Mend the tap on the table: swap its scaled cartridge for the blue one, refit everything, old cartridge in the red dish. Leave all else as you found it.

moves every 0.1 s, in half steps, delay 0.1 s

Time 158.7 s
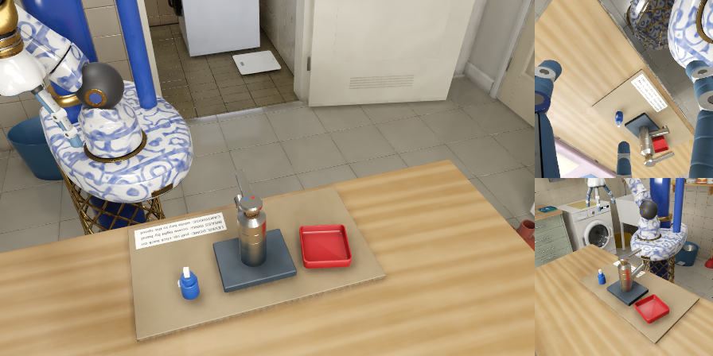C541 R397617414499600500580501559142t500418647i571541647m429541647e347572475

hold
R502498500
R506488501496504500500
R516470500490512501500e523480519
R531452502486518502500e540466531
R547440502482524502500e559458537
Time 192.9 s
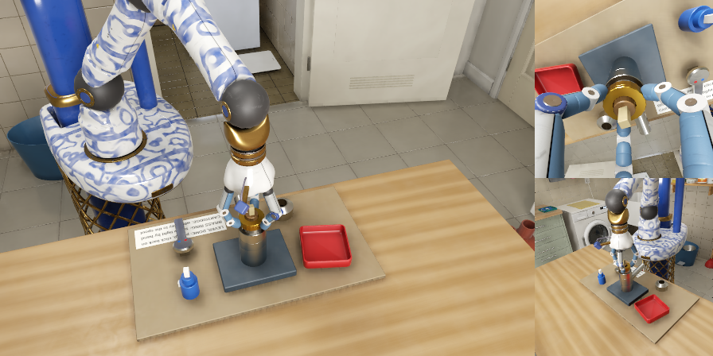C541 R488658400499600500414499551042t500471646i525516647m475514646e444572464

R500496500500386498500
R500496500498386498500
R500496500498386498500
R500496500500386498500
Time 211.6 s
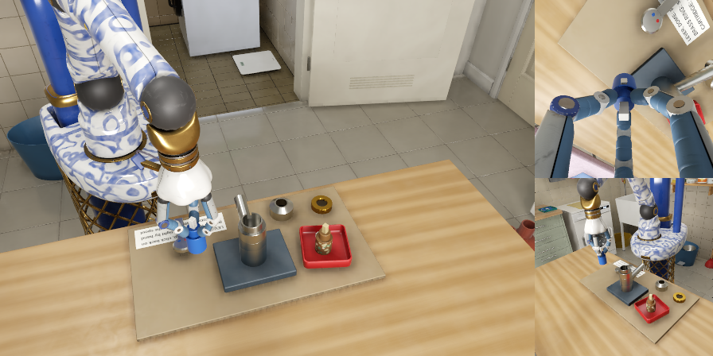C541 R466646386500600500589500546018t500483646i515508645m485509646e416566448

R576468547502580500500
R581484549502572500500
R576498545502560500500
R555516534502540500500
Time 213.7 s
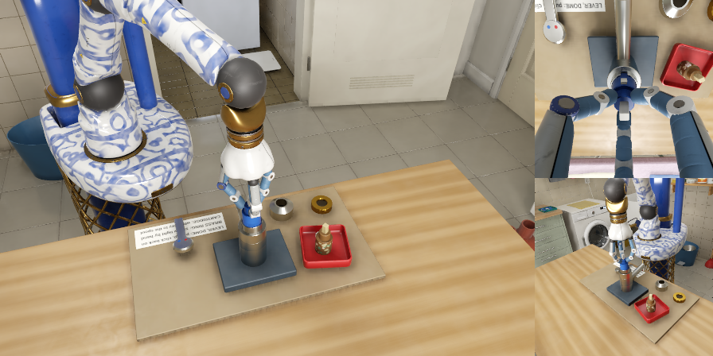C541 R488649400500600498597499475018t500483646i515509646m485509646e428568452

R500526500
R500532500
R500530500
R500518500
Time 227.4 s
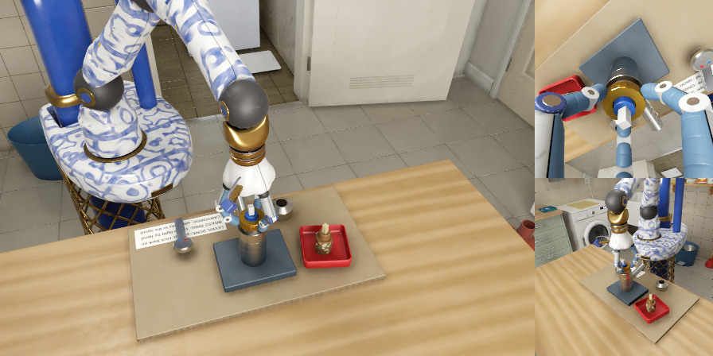C541 R488658400500600500438500579043t500471646i526515646m475515646e446573465

hold
Rt500510497i486492495m512492496
Rt500503499i496498499m504498499
Rt500499500i501500500m500501500
R502502500500492500500t500499500i501500500m499501500
R500502500500452500500t500498500i501500500m499501500
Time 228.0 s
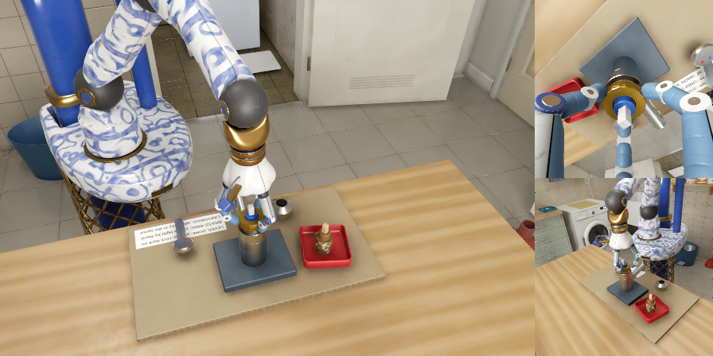C541 R488657400500600500440500580046t500470646i528516646m474516646e447573466

R500500500500410498500t500498500i501500500m498501500
R500498500498390498500t500498500i502501500
R498498500498384498500
R498500500498384500500t500499500m499501500
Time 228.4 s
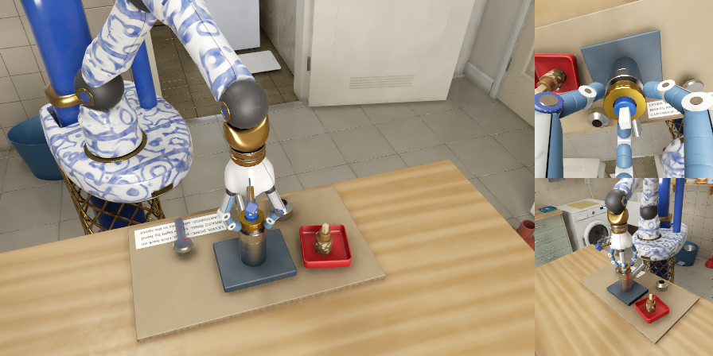C541 R489658400500600500406500535050t500467646i529516646m472517646e444572464

R500500500500386500500t500498500m498501500
R500500500500386500500
R500500500500386498500t500498500i500501500
R498498500500384498500m499500500
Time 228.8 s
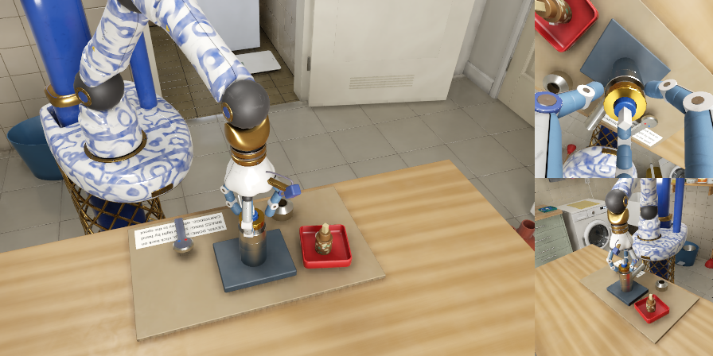C541 R489658400499600500413499450054t500465646i531517646m470518646e440571460

R498498500498384498500
R500500498498386498500
R500500498500386500500
R500500500500386500500
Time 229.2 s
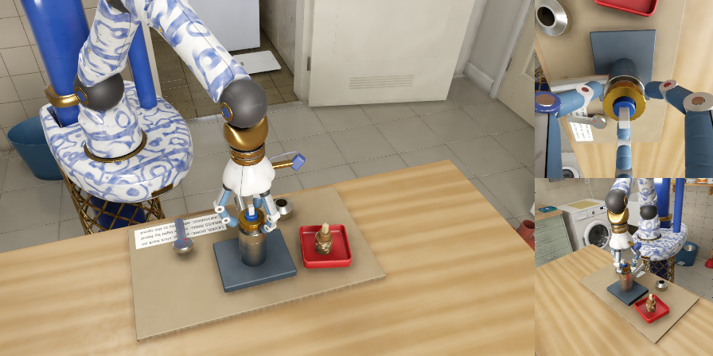C541 R489658400500600500483500401055t500464646i530518646m469518646e436570457

R500500500500386498500
R498498500500384498500
R498500500498384500500
R500500500498386500500
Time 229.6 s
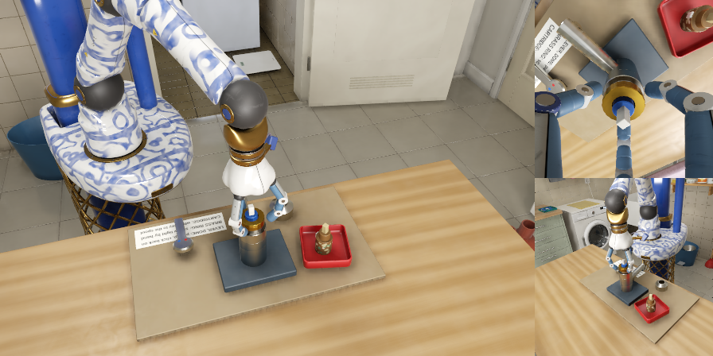C541 R489658400500600500565500424055t500464646i530518646m469518646e433570453

R500500500500386498500
R500500500500386498500
R498500500498386498500
R500498500498384498500
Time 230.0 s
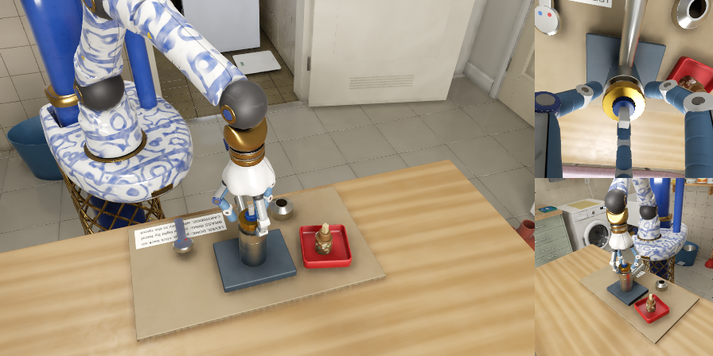C541 R489658400500600500600500501055t500464646i530518646m469518646e430570450

R500498498500384500500
R500500500500386500500
R498500500498386498500
R498498500498386498500
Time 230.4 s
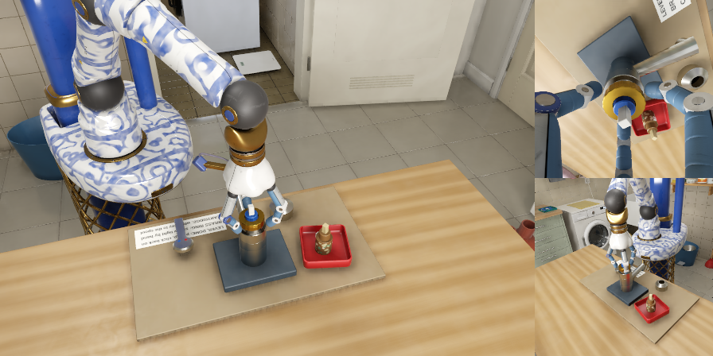C541 R489658400500600500563500577055t500464646i530518646m469518646e427571446

R498500500498386498500
R500500500500384498500e490504487
R500498500500384498500
R500498500498386498500
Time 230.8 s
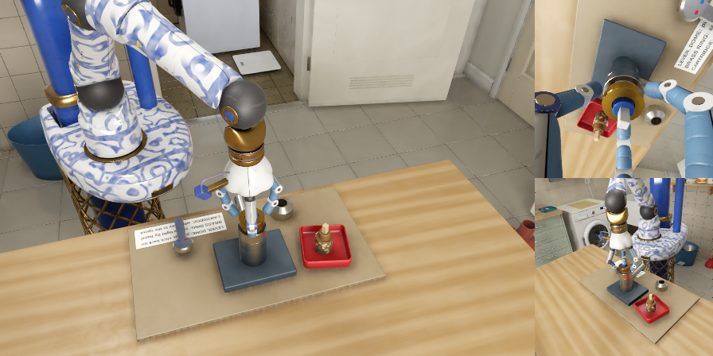C541 R488658400500600500481500598055t500464646i530518646m469518646e424571443

R498500500498394498500
R498500500500434500500
R500500500500476500500
hold
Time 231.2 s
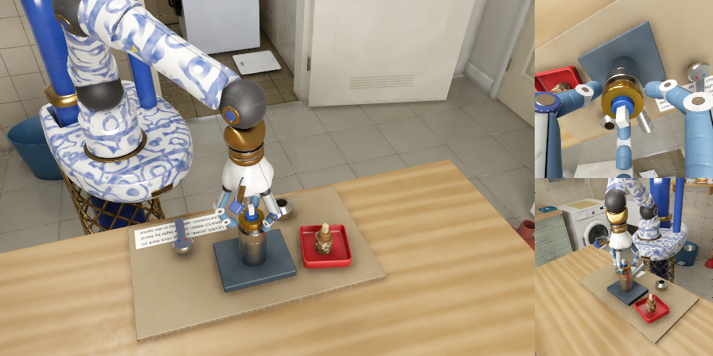C541 R488658400500600500421500562055t500464646i530518646m469518646e421573440

hold
Rt500502500i499499500m502499500
Rt500508500i494496500m507496500
Rt500511500i491494500m510494500
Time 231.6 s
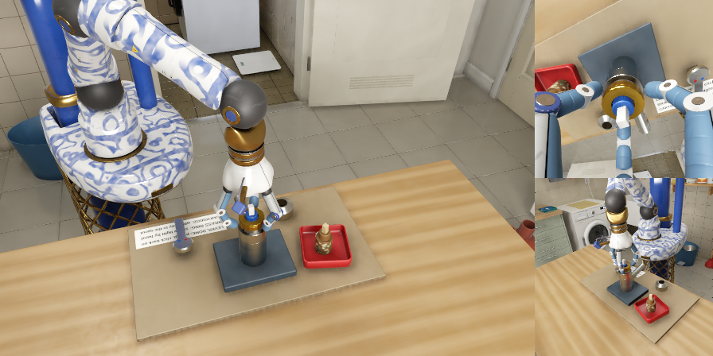C541 R489658400500600500420500560053t500465646i530517646m470517646e421573440

Rt500508500i491495500m509495500
Rt500507497i492495497m509495496
Rt500519491i477487487m524486486
Rt500530484i465480476m535479475
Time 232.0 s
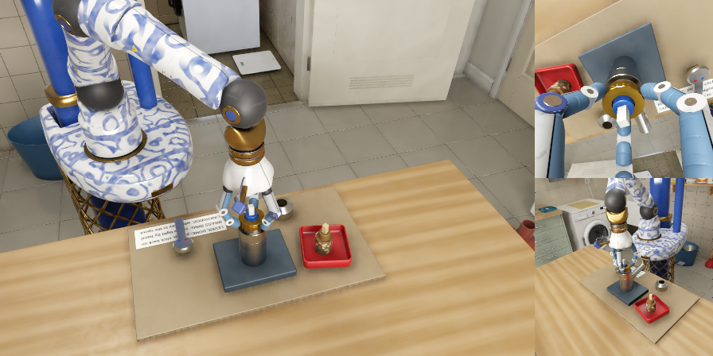C541 R489658400500600500420500560044t500469647i526515647m475515647e421573440

Rt500531484i465480476m535479476
R500498500500508500500t500530485m534480477
R498498500500550500500
R498500500500592502500
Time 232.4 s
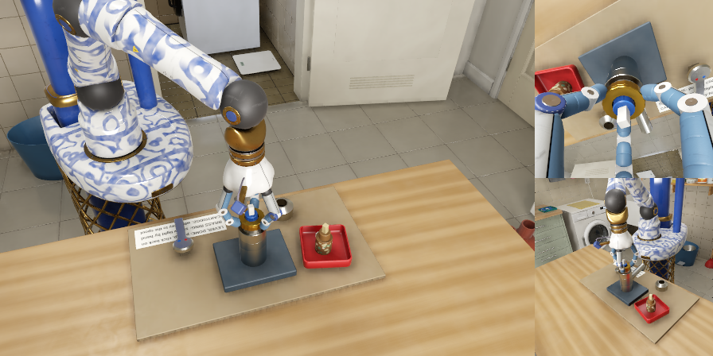C541 R489658400500600500425500566042t500471646i525515646m476514646e421573440

R500500500502612502500i466479477
R500500500502616502500
R498498500502616502500
R498498500502616502500
